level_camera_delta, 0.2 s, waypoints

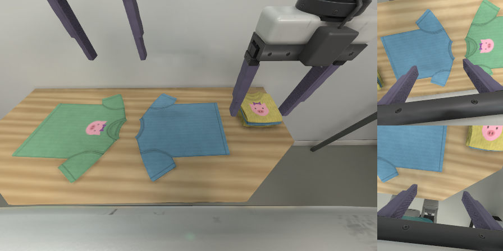R 159 205 194, 0 100 0, 100 0 1, 104. L -160 131 295, 0 100 0, -100 0 -1, 104. Base. Head 0 54. Camera 1262, 0 81 59, 100 0 0

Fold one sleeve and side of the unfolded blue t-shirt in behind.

R499526501500500500496 L505541475500500499496 B500500500 E500500
